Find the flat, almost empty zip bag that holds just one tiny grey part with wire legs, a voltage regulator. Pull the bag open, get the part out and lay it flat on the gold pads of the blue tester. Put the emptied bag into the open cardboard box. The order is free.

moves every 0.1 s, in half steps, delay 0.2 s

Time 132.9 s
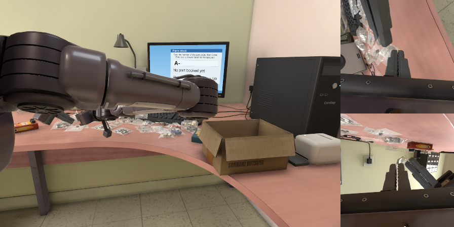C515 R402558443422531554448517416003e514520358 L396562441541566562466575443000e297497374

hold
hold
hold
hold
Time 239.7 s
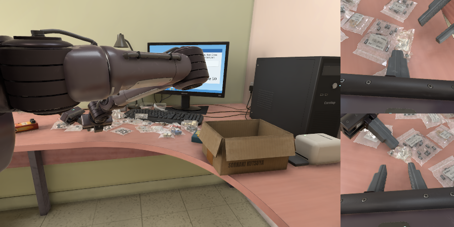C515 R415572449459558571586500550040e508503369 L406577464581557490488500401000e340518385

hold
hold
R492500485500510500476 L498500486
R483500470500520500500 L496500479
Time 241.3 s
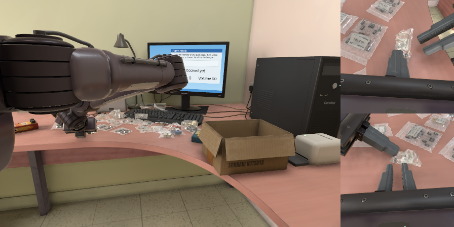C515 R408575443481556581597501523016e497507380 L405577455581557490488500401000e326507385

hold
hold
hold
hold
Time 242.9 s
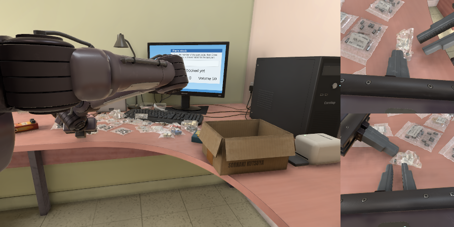C515 R408575443481556581597501523016e497507380 L405577455581557490488500401000e326507385

hold
hold
hold
hold
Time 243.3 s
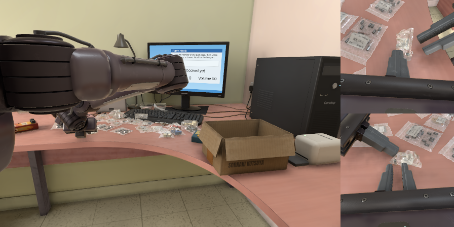C515 R408575443481556581597501523016e497507380 L405577455581557490488500401000e326507385

hold
hold
hold
hold
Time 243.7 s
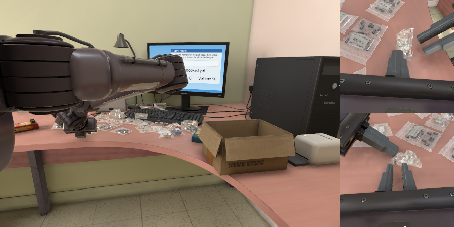C515 R408575443481556581597500523016e497507380 L405577455581557490488500401000e326507385

hold
hold
hold
hold
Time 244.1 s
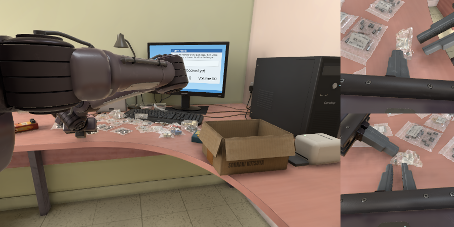C515 R408575443481556581597501523016e497507380 L405577455581557490488500401000e326507385

hold
hold
hold
hold
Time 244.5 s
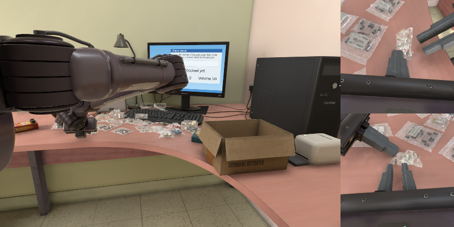C515 R408575443481556581597500523016e497507380 L405577455581557490488500401000e326507385

hold
hold
hold
hold
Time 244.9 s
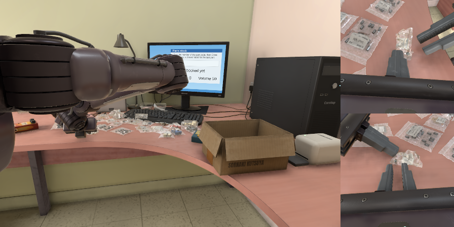C515 R408575443481556581597501523016e497507380 L405577455581557490488500401000e326507385

hold
hold
hold
hold
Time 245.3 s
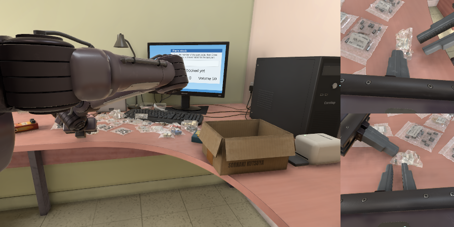C515 R408575443481556581597501523016e497507380 L405577455581557490488500401000e326507385

hold
hold
hold
hold
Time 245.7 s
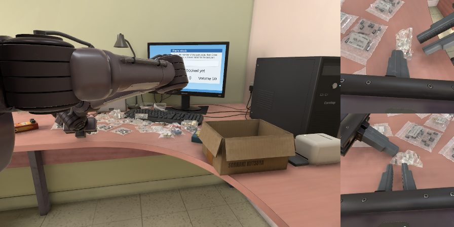C515 R408575443481556581597501523016e497507380 L405577455581557490488500401000e326507385

hold
hold
hold
hold
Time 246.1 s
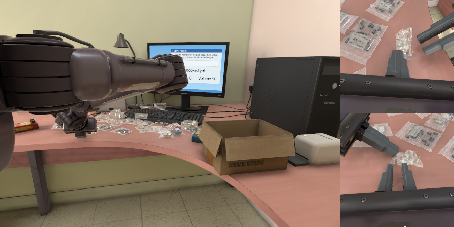C515 R408575443481556581597500523016e497507380 L405577455581557490488500401000e326507385

hold
hold
hold
hold
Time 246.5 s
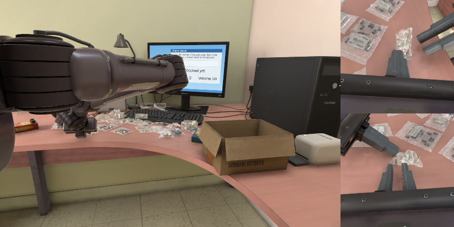C515 R408575443481556581597501523016e497507380 L405577455581557490488500401000e326507385

hold
hold
hold
hold
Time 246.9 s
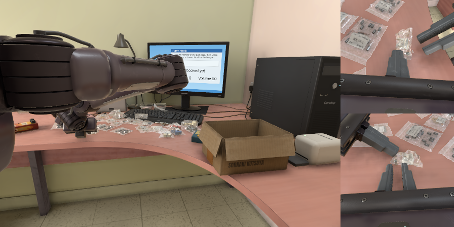C515 R408575443481556581597501523016e497507380 L405577455581557490488500401000e326507385

hold
hold
hold
hold
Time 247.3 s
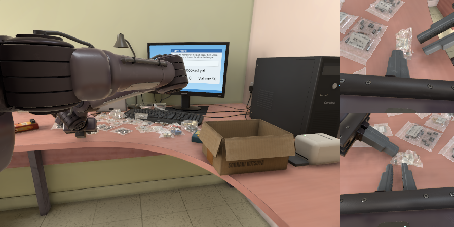C515 R408575443481556581597501523016e497507380 L405577455581557490488500401000e326507385

hold
hold
R498502504502502500484
R497504508504504500500
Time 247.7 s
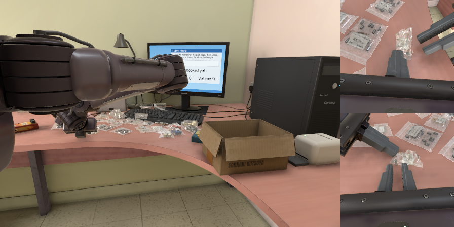C515 R408575443481556581597500523016e497507380 L405577455581557490488500401000e326507385

R495506508504504500500
R495504508504504500500
R497502508
R497500506
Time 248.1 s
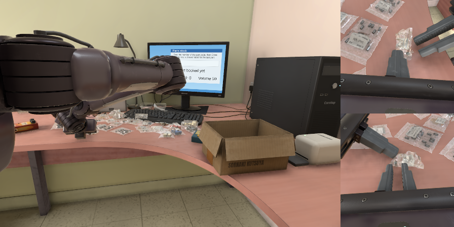C515 R407576446483554583598500520003e495508381 L405577455581557490488500401000e326507385

R497500506502500500500
R497500506
R497498506
R497498506e493494507
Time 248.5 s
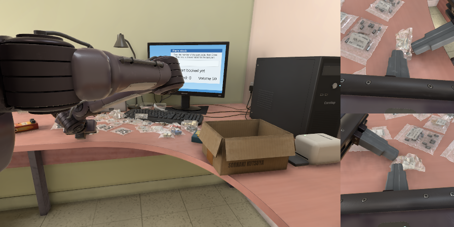C515 R407577447483553583598500520000e494508382 L405577455581557490488500401000e326507385

hold
R500498500
hold
hold
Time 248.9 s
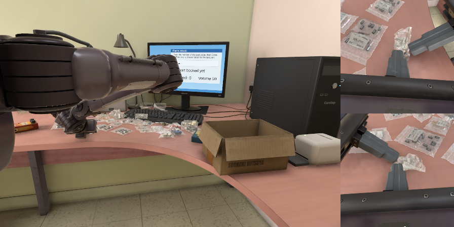C515 R407577448483553583598500520000e494507383 L405577455581557490488500401000e326507385

hold
R498498500
R498498502
R500500504
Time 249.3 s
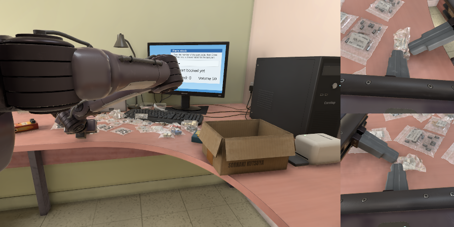C515 R407577449483553583598500520000e494507383 L405577455581557490488500401000e326507385

R500500504
R500498504
R498498504
hold
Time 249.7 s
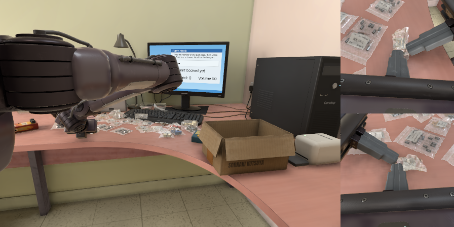C515 R407577450483553583598500520000e493507383 L405577455581557490488500401000e326507385

hold
hold
hold
hold
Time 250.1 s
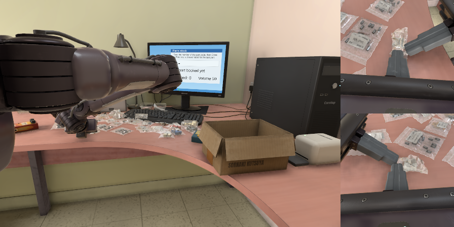C515 R407577450483553583598500520000e493507383 L405577455581557490488500401000e326507385

hold
hold
hold
hold
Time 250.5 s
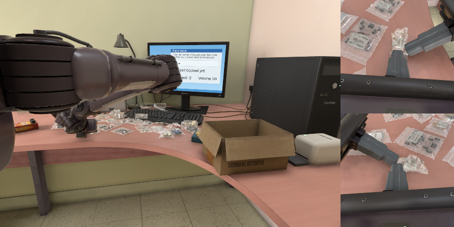C515 R407577450483553583598500520000e493507383 L405577455581557490488500401000e326507385

hold
hold
hold
hold
